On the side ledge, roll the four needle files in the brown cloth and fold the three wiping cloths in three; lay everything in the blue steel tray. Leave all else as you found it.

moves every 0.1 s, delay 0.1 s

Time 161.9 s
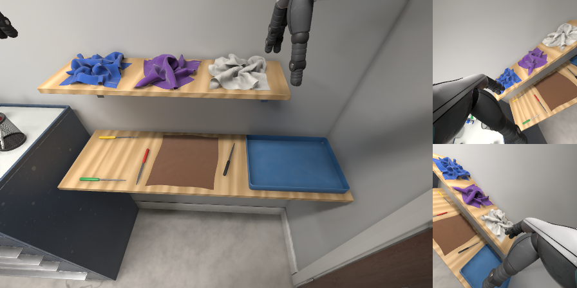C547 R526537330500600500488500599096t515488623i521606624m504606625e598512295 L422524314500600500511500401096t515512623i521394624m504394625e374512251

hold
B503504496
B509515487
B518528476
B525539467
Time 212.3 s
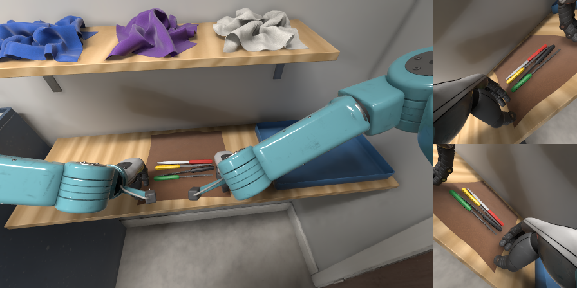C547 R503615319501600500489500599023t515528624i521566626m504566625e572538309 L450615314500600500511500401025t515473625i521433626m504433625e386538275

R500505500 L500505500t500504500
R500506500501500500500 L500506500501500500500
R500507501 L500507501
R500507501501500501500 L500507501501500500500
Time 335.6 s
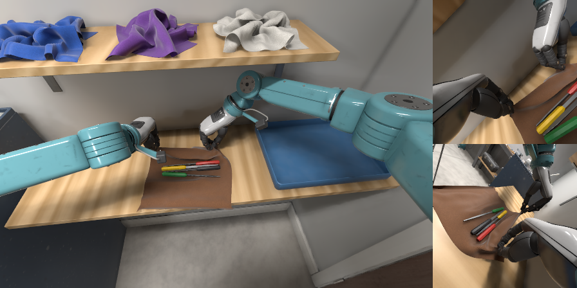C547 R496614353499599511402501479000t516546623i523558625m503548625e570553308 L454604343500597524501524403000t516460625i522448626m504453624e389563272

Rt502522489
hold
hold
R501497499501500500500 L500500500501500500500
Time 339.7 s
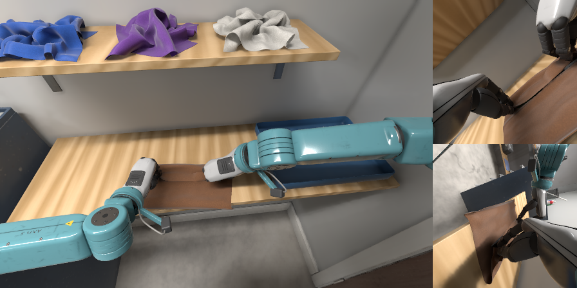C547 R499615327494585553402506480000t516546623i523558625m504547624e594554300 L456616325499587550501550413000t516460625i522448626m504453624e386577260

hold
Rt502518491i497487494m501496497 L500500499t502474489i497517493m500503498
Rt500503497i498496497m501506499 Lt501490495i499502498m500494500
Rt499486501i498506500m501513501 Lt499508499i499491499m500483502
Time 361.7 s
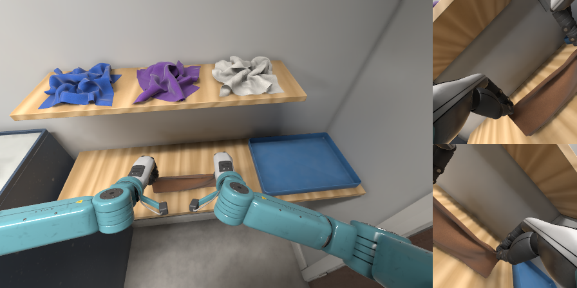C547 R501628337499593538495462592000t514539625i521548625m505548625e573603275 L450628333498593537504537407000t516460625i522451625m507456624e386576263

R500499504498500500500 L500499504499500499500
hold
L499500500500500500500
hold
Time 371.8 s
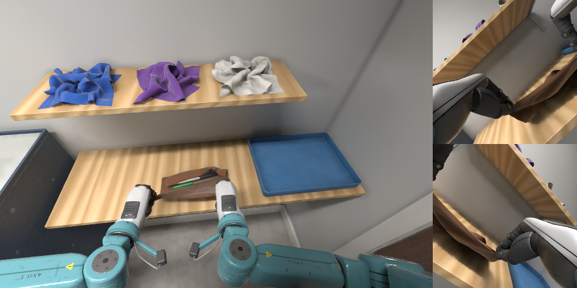C547 R503630321498582558498442582000t514539625i521548625m505548625e577608262 L452628316499582558502558418000t517459625i521451625m506457623e384583251

R500495510 L500489511
R500495510 L500489511e500494509
R499495510 L500490511e500494509
R499494511500499500500 L499491511500499500500e501495507
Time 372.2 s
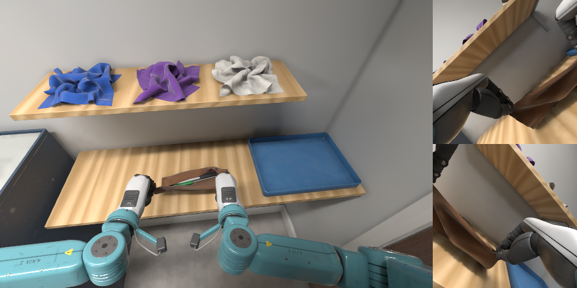C547 R503628325498582557497443582000t514539625i521548625m505548625e577607265 L452623321498582558503558418000t517459625i521450625m506457623e384581254

R500494511 L499491511
R500495511 L500491512
R500495511 L500492513
R499495512 L499492513
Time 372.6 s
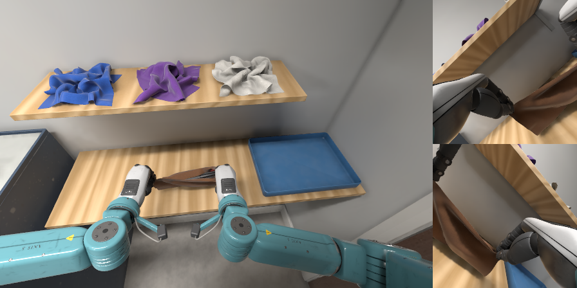C547 R502625330498582557497442582000t514539625i521548625m505548625e577606268 L451620326498582558504558418000t517459625i521450625m506457623e384579257

R499495512500499500500 L499492513
R499495512 L499492513500499500500
R500495513 L499492514
R499495513 L499493514
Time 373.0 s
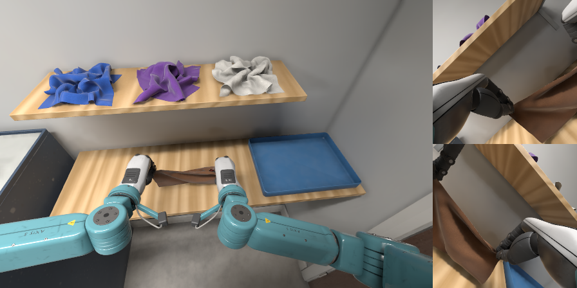C547 R502623335497582557496443582000t514539625i521548625m505548625e576604270 L451617332497582557504558418000t517459625i521450625m506457623e385578259

R499496513 L499494514
R499496513 L499495514e502494509
R499497513500499500500e500495510 L500496514500499500500
R499498513 L499497514
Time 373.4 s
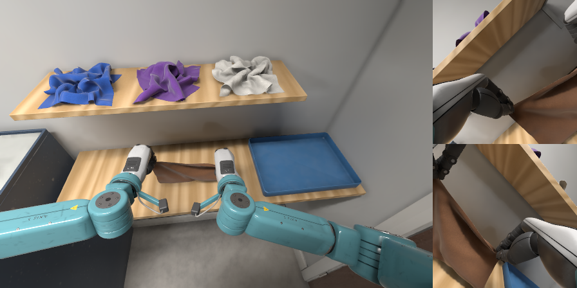C547 R502621341497582557496443582000t514539625i521548625m505548625e575603273 L451614338497582558504558418000t517459625i521450625m506457623e386576262

R500500513499500500500 L499499514499500500500
R500499513498500500500 L499500514498500500500
R499500514497500500500 L499501514498500500500
R499501514497500500500 L499502515498500500500
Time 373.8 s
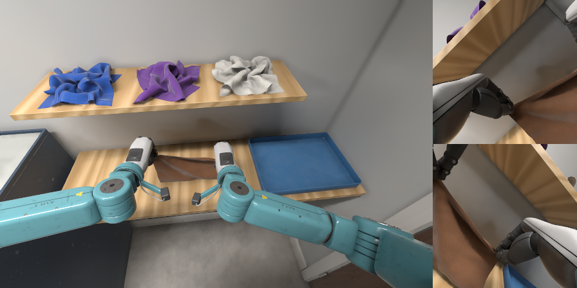C547 R501621346497583556495444583000t514539625i521548625m505548625e575601277 L450614344497583556505556417000t517459625i521450625m506457623e387575265

R500501514498500500500 L499503515497500500500
R500501513498500500500 L499504514497500500500
R499502514497500500500 L499504514497500500500
R499502514497500500500 L499505514
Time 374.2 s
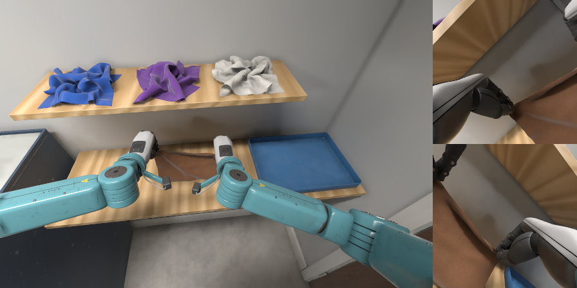C547 R501622352497585552495447585000t514539625i521548625m505548625e573600279 L450615350496585553505553415000t517459625i521450625m506457623e389574268

R499502511498500500500 L499505512498500500500
R500502507 L500504508e503496505
R500501504499500500500
L500500501
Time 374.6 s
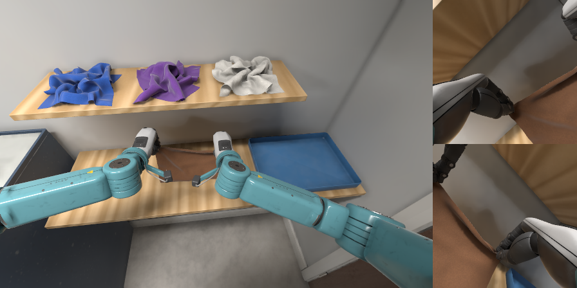C547 R501623356497586550495450586000t514539625i521548625m505548625e571599281 L450617354497586550505551414000t517459625i521450625m506457623e391574270

R500500500
hold
R501500500 L500500500
R501502503 L500502503499500499500
R500504507498500500500 L500504507497500499500
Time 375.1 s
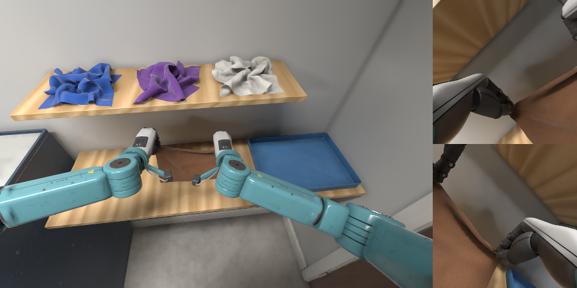C547 R501623356497587550495450587000t514539625i521548625m505548625e571599282 L450617354497586550505551414000t517459625i521450625m506457623e391573271

R500505511497500500500e498495508 L501507510496500500500
R501507513496500499500 L501509512496500500500
R501508513496500499500 L501510513496500500500
R500508513495500500500 L500509513496500500500
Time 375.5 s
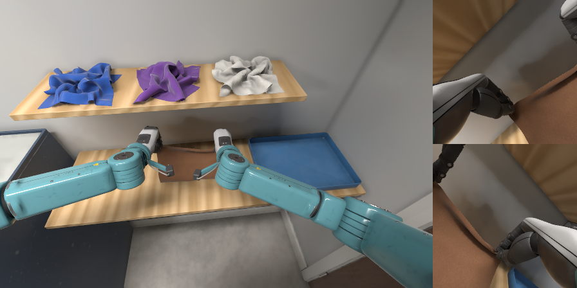C547 R501626361498589546495454589000t514539625i521548625m505548625e570597284 L450621358497589546505546411000t518459625i521450625m506458623e393573273

R500508512495500500500 L501510512496500500500
R501508512496500500500 L500510511496500500500
R501509511496500500500 L500511511496500499500
R501509510496500500500 L500511510496500499500
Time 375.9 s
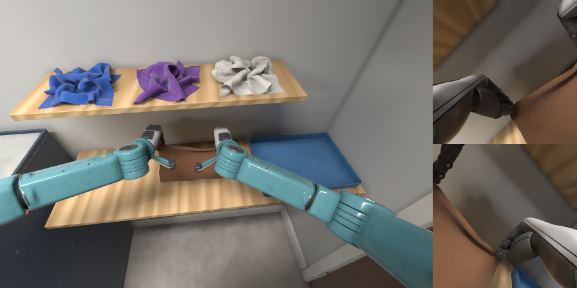C547 R501629365498591541495459591000t514539625i521548625m505548625e568595286 L450625363497591541505541409000t518459625i521450625m506458623e397573276

R500509510495500500500 L501512510495500500500
R501510511494500500500 L501512510494500500500
R501511511493500500500 L501512510493500500500
R501510510493500499500 L501513509493500500500
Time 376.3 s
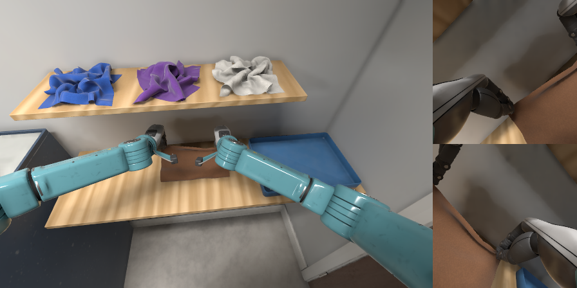C547 R502634370498595532495468594000t514539625i521548625m505548625e565594289 L450630367498595533506533406000t518459625i521450625m507456624e401573279

R500510508493499499500 L500513509494500499500e511496509
R501511508493500500500 L499514508494500499500
R501511508494500500500 L500514507493500500500
R501511507494500500500 L501513506493500500500
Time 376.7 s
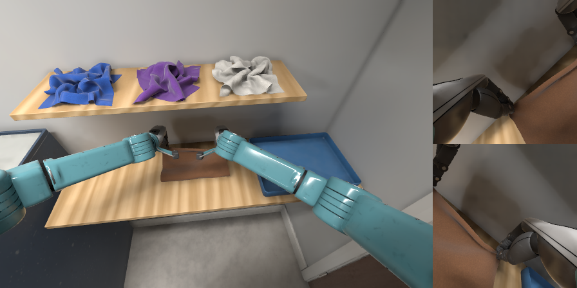C547 R502638373499597523494477597000t514539625i521548625m505548625e561591292 L450636371499597523506523403000t518459625i522450625m506460622e406572283

R501511506493500499500 L501514506493500500500
R500512505492500499500 L501515504492500499500
R500512505492500499500 L502515503492500499500
R500512504492500500500 L500516502492499500500
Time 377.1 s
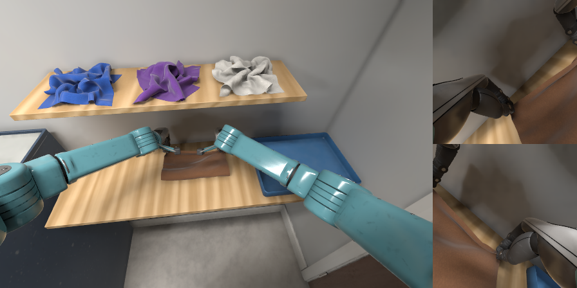C547 R502644375500599512494488599000t514539625i521548625m505548625e557589294 L451642372500599512506512401000t518459625i522450626m506460622e412572286

R501510502493500500500 L500511502494500500500
R500506501496500500500 L501508501496500500500
R500503501498500500500 L500504501
L500502500499500500500
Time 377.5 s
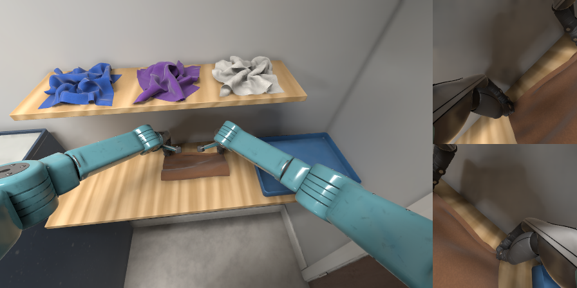C547 R502647376500600504494496600000t514539625i521548625m505548625e552586296 L451647373500600505506505400000t518459625i522450626m506460622e417572287

L499500500
hold
hold
hold
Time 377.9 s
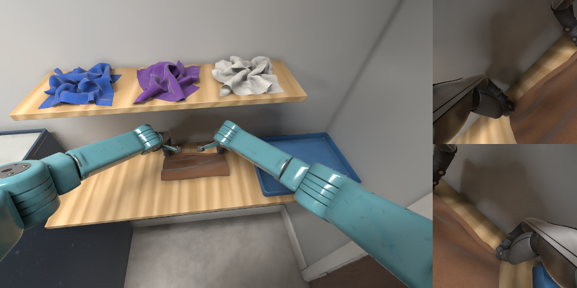C547 R502647376500600504494496600000t514539625i521548625m505548625e552586296 L451647373500600504506504400000t518458625i522450626m506460621e418572288

hold
hold
R500500501502500500500 L500500500501500500500
R500500503504500500500 L500500500503500500500
R500501505506500500500 L500501501505500501500
